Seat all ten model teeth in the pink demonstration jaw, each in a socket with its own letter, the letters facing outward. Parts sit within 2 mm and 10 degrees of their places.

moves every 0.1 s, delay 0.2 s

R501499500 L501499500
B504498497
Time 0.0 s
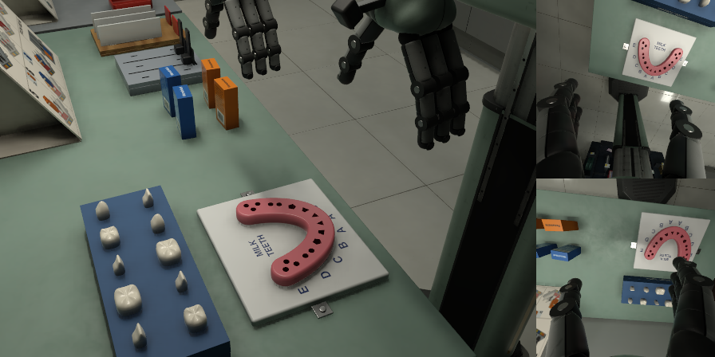C538 R488583437500600499556500417126t500425645i523574647m500574647r477574647e493474504 L535573380500600499444500583126t500576645i523426647m500426647r477426647e587481331

B514493490
B526487481
B536481473
B540479470
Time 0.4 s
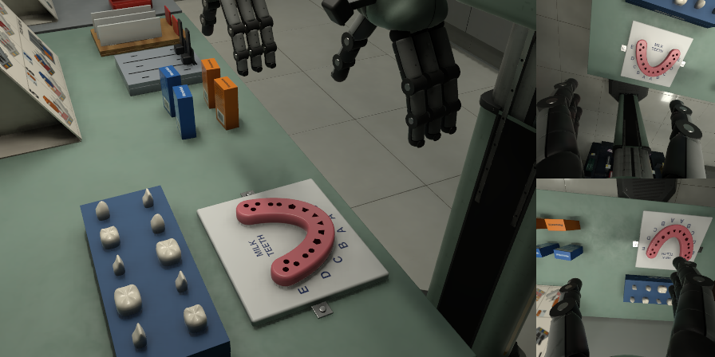C538 R485582439499600499555500416126t500425645i523574647m500574647r477574647e491474504 L531572381499600499446500584126t500576645i523426647m500426647r477426647e583481331

B541478470
B536481473
B526486480
B513493489
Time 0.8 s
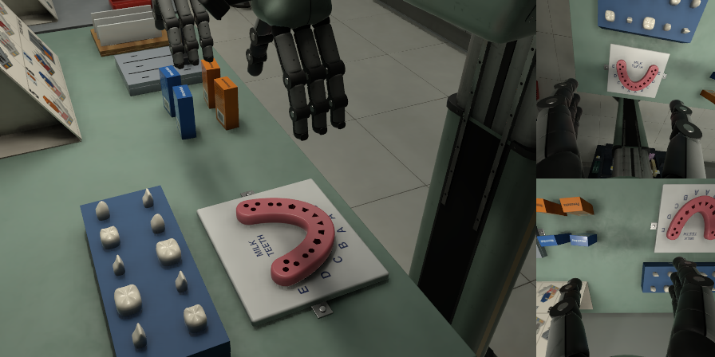C538 R462584448500600500547499412126t500425645i523574647m500574647r477574647e477474512 L502573386500600500453500588126t500576645i523426647m500426647r477426647e554481332

hold
R507497498
hold
L498501500
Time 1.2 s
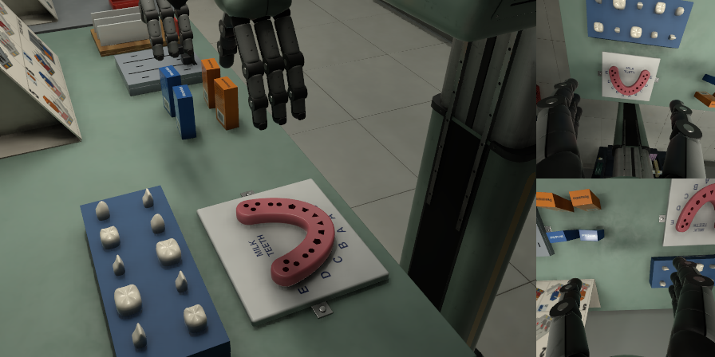C538 R458583452500600499544499410126t500425645i523574647m500574647r477574647e472473517 L497573389500600499456500590126t500576645i523426647m500426647r477426647e542481333

hold
hold
hold
hold
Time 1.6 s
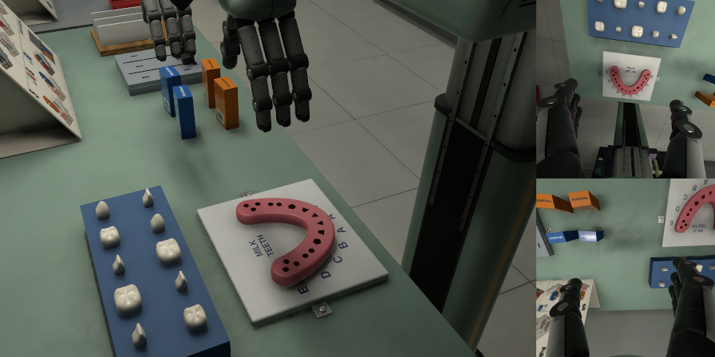C538 R457583452500600499544500410126t500425645i523574647m500574647r477574647e472474517 L496573389500600499456500590126t500576645i523426647m500426647r477426647e542481334

hold
hold
Li500497499r500497499
Li500489495r500489495
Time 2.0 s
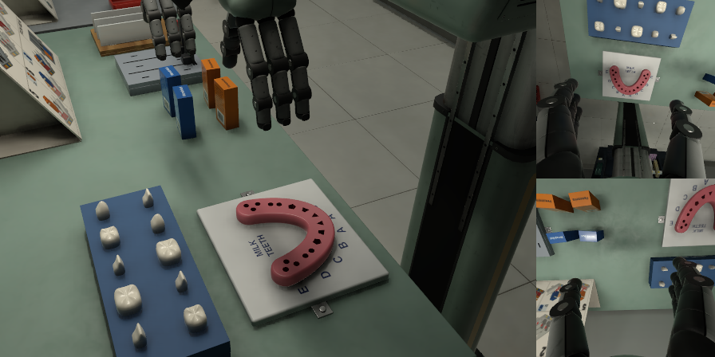C538 R458583452500600499545500410126t500425645i523574647m500574647r477574647e472473517 L497573389499600499455500590126t500576645i523426647m500426647r477426647e542481334

Li500480489r500480489
Li500481489r500481489
Li500484489r500484489
Li500489491r500489491
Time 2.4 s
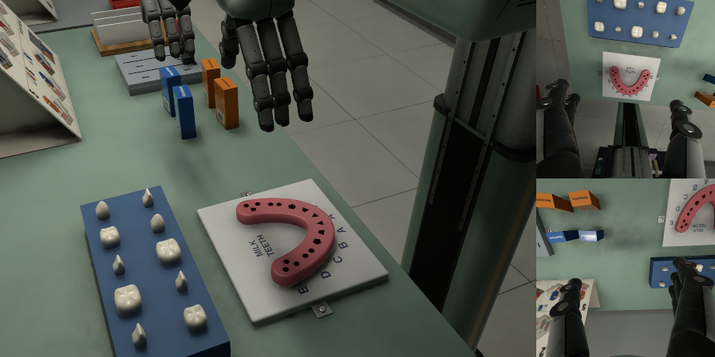C538 R458583452500600499545500410126t500425645i523574647m500574647r477574647e472474517 L496573389500600499455500590126t500576645i523412640m500426647r477412640e542481333

Li500493494r500493494
hold
Lt500499500m500501500
R499499504e497505504 L499501500500496500500t500496500m500504500e499498503
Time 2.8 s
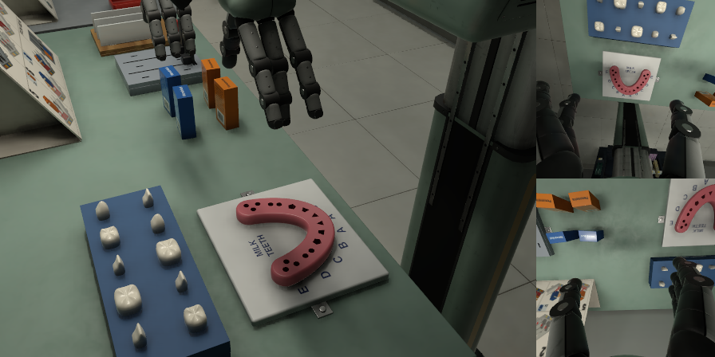C538 R458583452500600499544500410126t500425645i523574647m500574647r477574647e472474517 L497573389499600499455500590126t500576645i523399630m500426647r477399630e542481333

R496499509e495512511 L497503499500491500500t500493500m500508500e500494506
R491499516e493519519 L493506498500487500500t500490500m500510500
R486500523e495520524 L489509498500483500500t500489500m500510500
R483500526e500515523 L484514496500480500500t500491500m500510500
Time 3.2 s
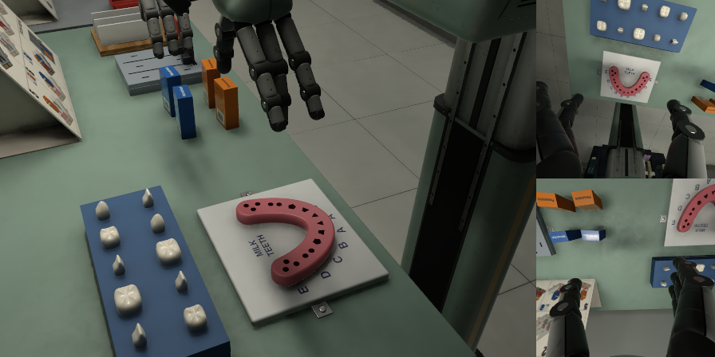C538 R456583454500600499545500410126t500425645i523574647m500574647r477574647e471476519 L495574388500600499448500585120t500570645i523398629m500432647r477398629e542480335

R484500526e504509520 L480518494500480500500t500492500m500510500
R487499521e504506515 L480520494500481500500t500494500m500511500
R491498516 L481520494500480501500t500494500m500511500
R496498509 L482520494500480501500t500494499m500511500
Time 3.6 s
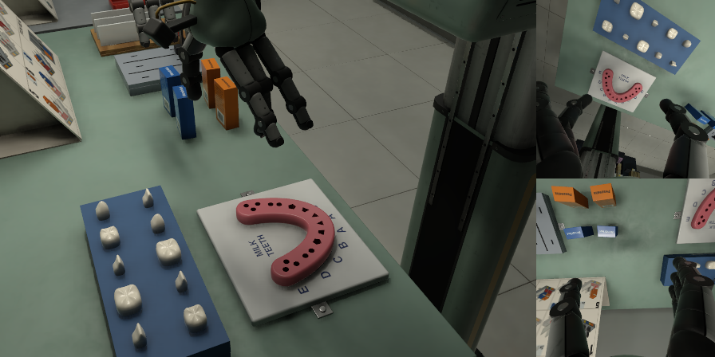C538 R449583465500600499544499410126t500425645i523574647m500574647r477574647e471482530 L487581387500600500426500567097t500560646i523398629m500445647r477398629e537484336

L483520494500480501500t500493499m500511500
L485521495500480500500t500492499m500510500
L486521495500480500500t500491500m500505500e488515504
L487521496500480501500t500491500m500504500
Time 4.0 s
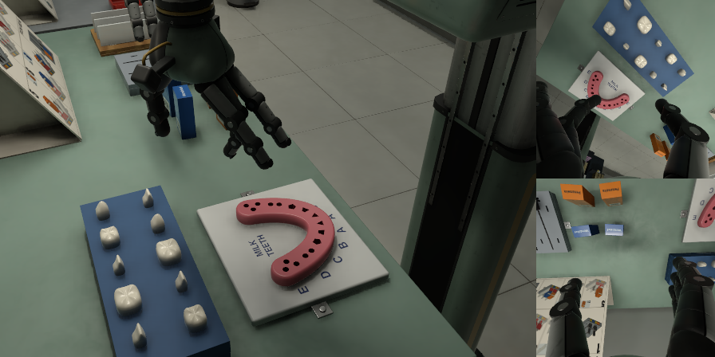C538 R446583469500600499544499410126t500425645i523574647m500574647r477574647e472484534 L479590384500600500409500542077t500553645i523398629m500458647r477398629e531491337

L488520496500481501500t500491500m500502500
L490521497500481500500t500502500m500503500
L491522497500480500500t500491499i500502502m500518496r500502502
L492522497500480500500t500498500i500499500m500500499r500499500
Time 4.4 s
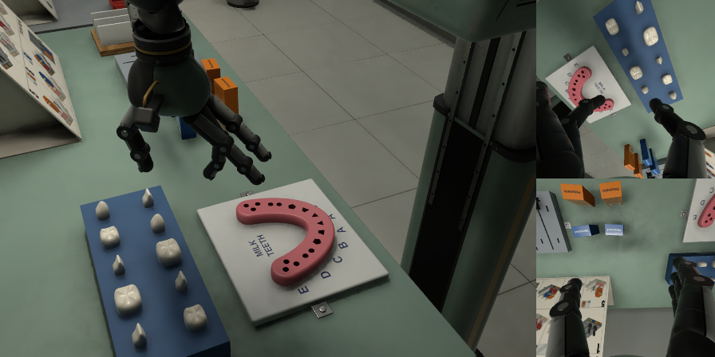C538 R446583469500600499544500410126t500425645i523574647m500574647r477574647e472484534 L473599382500600500401500513063t500544645i523398629m500463647r477398629e526498338

L493521497500480501500t500495500m500496500
L494521497500480501500t500498500
L495522498500481500500
L497523499500483500500
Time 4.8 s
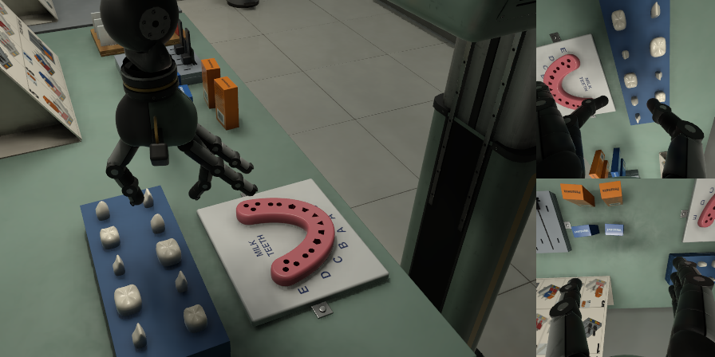C538 R446583469500600499544500410126t500425645i523574647m500574647r477574647e472483534 L469609381500600500402500483057t500540645i523398630m500466646r477398630e522506339

L498522499499486501500i500498498r500498498
L500520499500492500500
L501518499500497500500
L501511499
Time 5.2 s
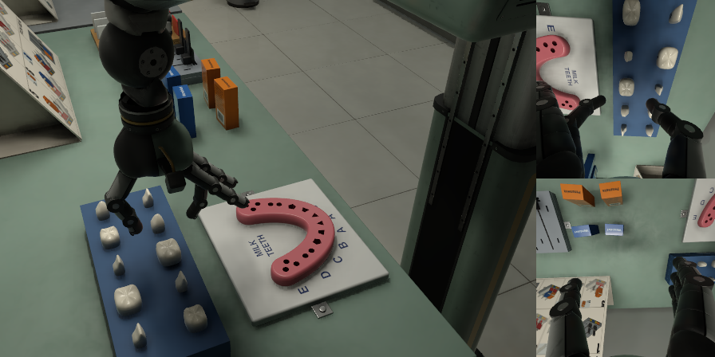C538 R446583469500600499544500410126t500425645i523574647m500574647r477574647e472483534 L466619381500600500408500460058t500539645i523399631m500463646r477399631e520515340

hold
hold
L502499500
hold
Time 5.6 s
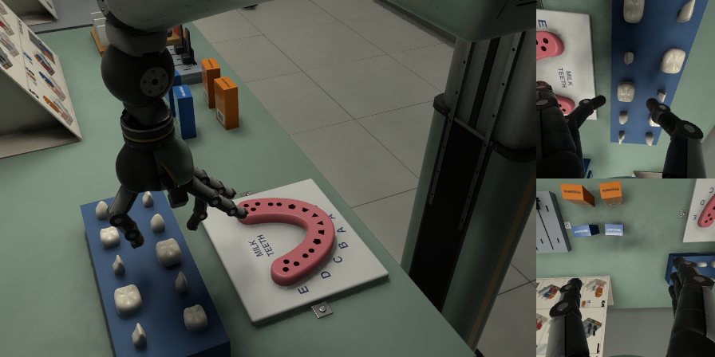C538 R446583468500600499544500410126t500425645i523574647m500574647r477574647e472483534 L466623381500600500409500459058t500539645i523399631m500463646r477399631e519518340

hold
R503499499 L502499499
R503498499
hold
L502499500
hold
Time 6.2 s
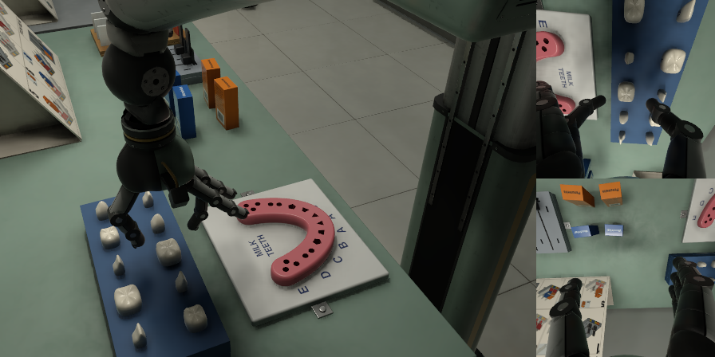C538 R447583468500600499544500410126t500425645i523574647m500574647r477574647e472483534 L466623380500600500409500459058t500539645i523399631m500463646r477399631e519518340

L501501500t500498500i500498498m500502500r500498498
L501506501t500494500m500506500
L501512502t500491500m500509500e496506505
L501517502t500489500i500498498m500511500r500498498e495508506
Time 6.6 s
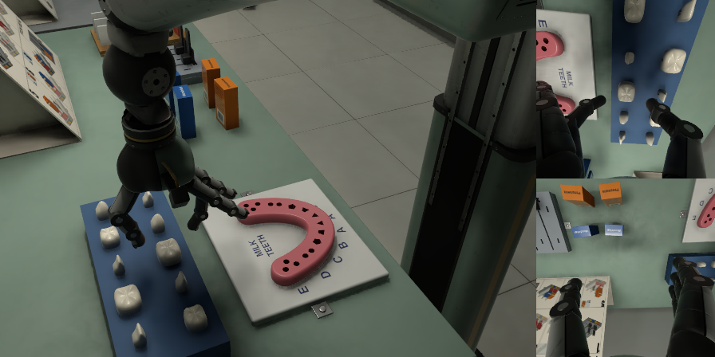C538 R447583468500600499544500410126t500425645i523574647m500574647r477574647e472483534 L466624381500600500409500459057t500539645i523399631m500464646r477399631e519518340

L501518501t500488500m500512500
L501515499t500488500m500511500
L502510499t500497499i500498498m500503499r500498498
Lt500494499i500500499m500508498r500500499
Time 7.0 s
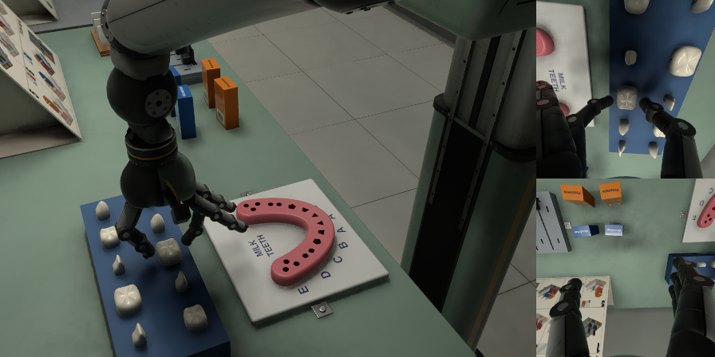C538 R447583468500600499544500410126t500425645i523574647m500574647r477574647e472483533 L466631381500600500409500459033t500527645i523400631m500477646r477400631e517522342

Lt500492498i500503502m500513496r500503502
Lt500490498i500505504m500515496r500505504
Lt500490497i500505504r500505504
Li500504503r500504503
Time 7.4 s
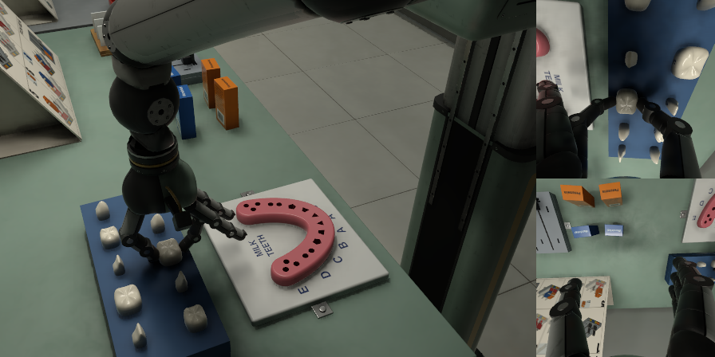C538 R447583468500600499544500410126t500425645i523574647m500574647r477574647e472483533 L466633381500600500409500459026t500524645i523405635m500480646r477405635e517523342

L501499500
L501497500i500502501r500502501
L501493500
L501488499
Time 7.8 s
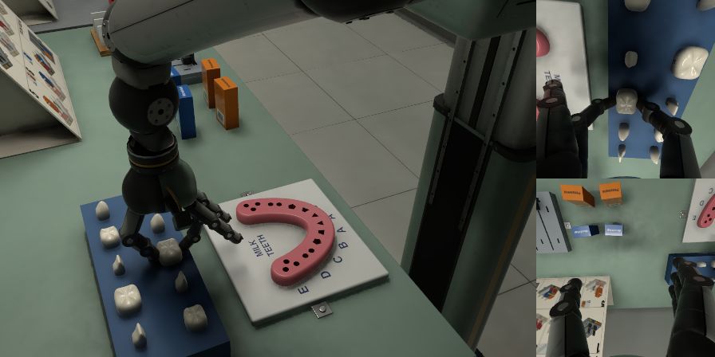C538 R447583468500600499544500410126t500425645i523574647m500574647r477574647e472483533 L466632381500600500409500459026t500523645i523409639m500480646r477409639e517523342

L501481499i500504502m500514495r500504502
L503475501500498500500i500505503r500505503
L506472505500492500500i500505503r500505503
L510474510500485500500i500505502r500505503
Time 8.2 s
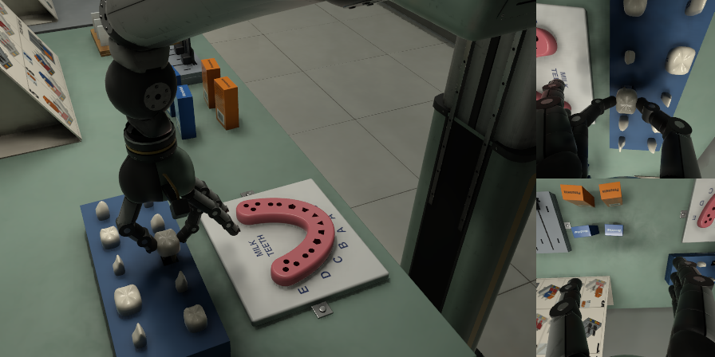C538 R447583468500600499544500410126t500425645i523574647m500574647r477574647e472483534 L466626381500600500409500459026t500523645i523413641m500480646r477413641e518521341

L516485515500477500500
L520495520500471500500
L523500523500469499500i500504502r500501500e497504504
L524500526500469499500e495496508
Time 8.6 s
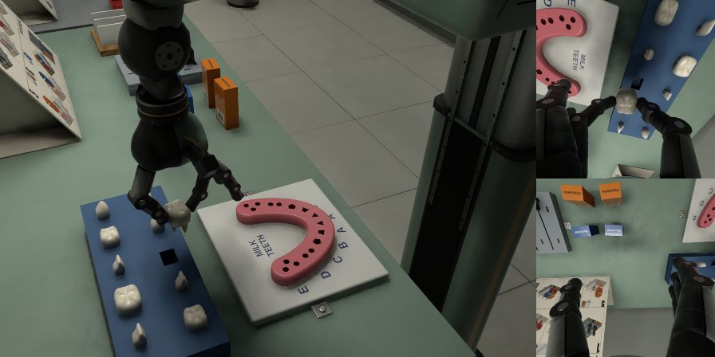C538 R447583468500600499544500410126t500425645i523574647m500574647r477574647e472483534 L471618387499600500424499435026t500523645i523419643m500480646r477418644e520517339

L526500527500468500500e495499508
L526500527500468500500r500502501e494504509
L526501526500468499500e493499511
L525501525500469499500e493498511
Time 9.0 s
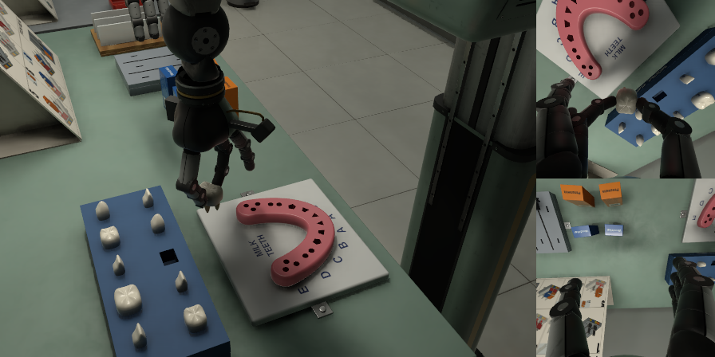C538 R447583468500600499544500410126t500425645i523574647m500574647r477574647e472483534 L481619398499600500462500407026t500523645i523422645m500480646r477419644e518517342

L523501524500469499500e493501511
L520501520500471500500e493498513
L516506515500479500500e494500510
L510511509500488500500e495507508
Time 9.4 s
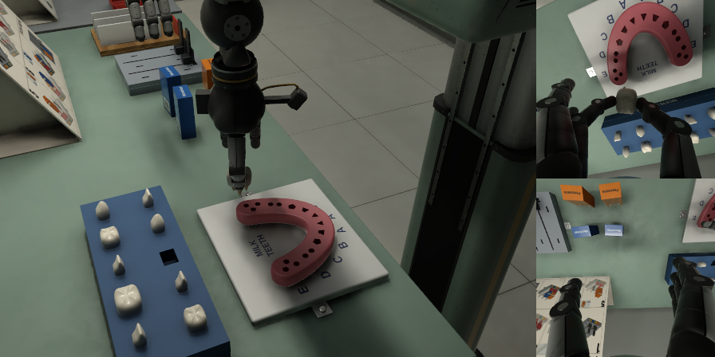C538 R447583468500600499544500410126t500425645i523574647m500574647r477574647e472484534 L491619409500600500508500400026t500523645i523422645m500480646r477421645e515517347

L506517505
L503518501
L502513499501500500500
L501506499
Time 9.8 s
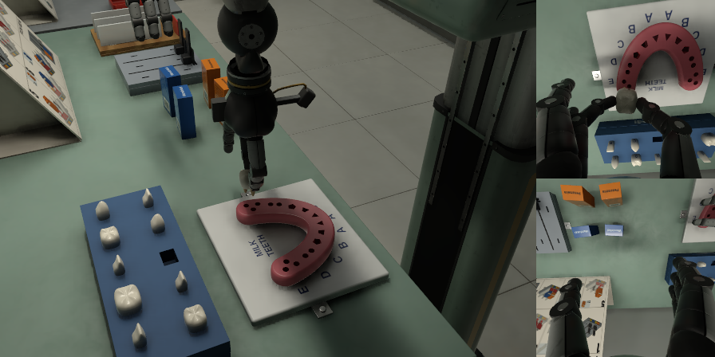C538 R447583468500600499544500410126t500425645i523574647m500574647r477574647e472483533 L494625413500600500524500403026t500523645i523422645m500480646r477421645e513519351

hold
hold
L501504500501500501500
L500509500503499501500
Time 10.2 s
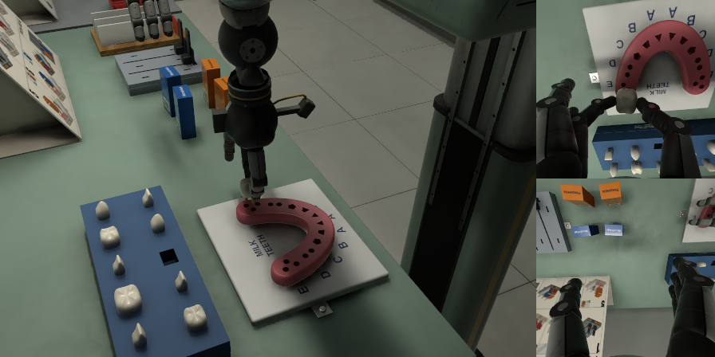C538 R447583468500600499544500410126t500425645i523574647m500574647r477574647e472483533 L494628413500600501524501403026t500523645i523422645m500480646r477421645e512523350

L501510499
L501509499
L501509500
L502510500
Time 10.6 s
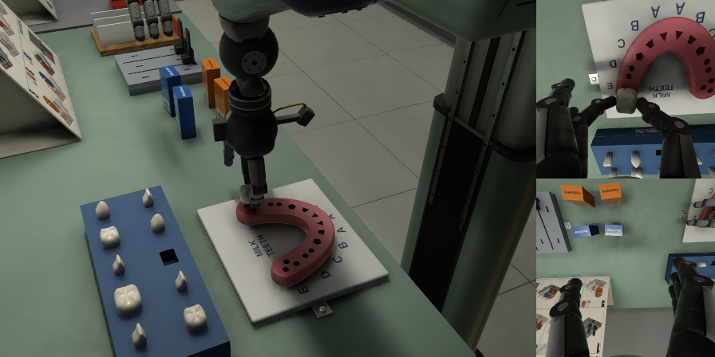C538 R447583468500600499544500410126t500425645i523574647m500574647r477574647e472483533 L494632413499600503525503403026t500523645i523422645m500480646r477421645e513525349

L502509500
L501507500
L501504499
hold
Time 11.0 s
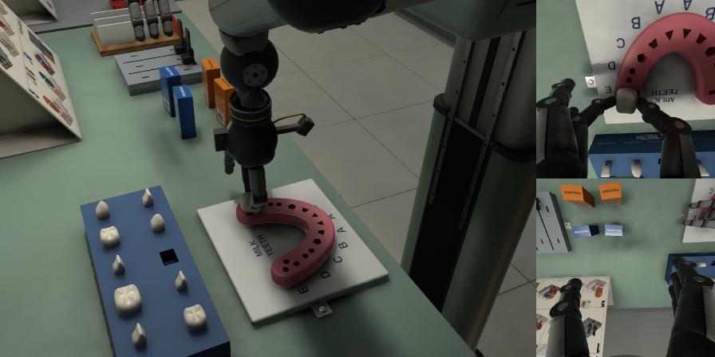C538 R447583468500600499544500410126t500425645i523574647m500574647r477574647e472483533 L494636413499600503524503403026t500523645i523422645m500480646r477421645e513528349

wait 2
Lt500496499m500507498
L501500500t500499500m500501500
Lt500501500m500499500
hold
Lt500501500m500499500
L501499499t500501500m500499500
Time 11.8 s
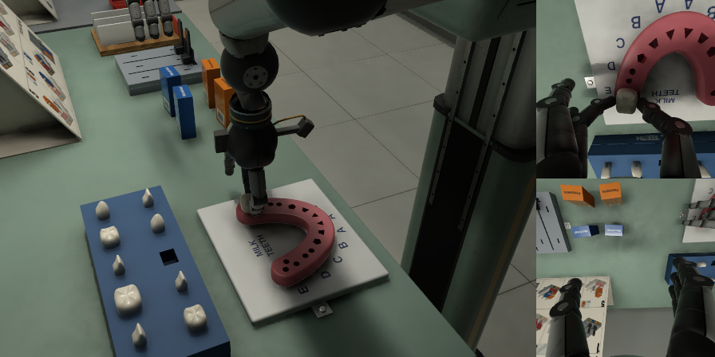C538 R447583468500600499544500410126t500425645i523574647m500574647r477574647e472483533 L494636413499600503524503403028t500525645i523422645m500478646r477421645e513529349

L501494499t500505500i500498499m500495500r500498499
L502489500t500507500i500487493m500494500r500488493
L502483500t500505500i500484491r500486492
L500477499500501500500t500502500i500484490r500487492e501481499
L495471497500506500500i500487491r500488491
